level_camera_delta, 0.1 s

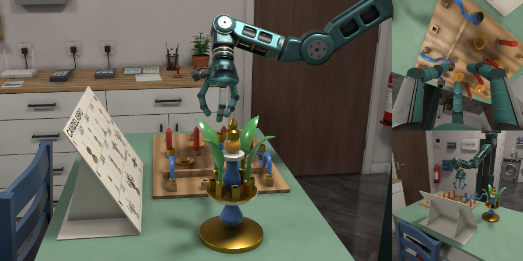R 59 374 1240, -9 100 4, -8 -5 100, 43, tips 0 -30 152, 26 15 152, -26 15 152. Base. Camera 571, 0 32 95, 100 1 0

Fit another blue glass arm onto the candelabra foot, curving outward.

R522530504498488493501i500500500m500500500 B500500500
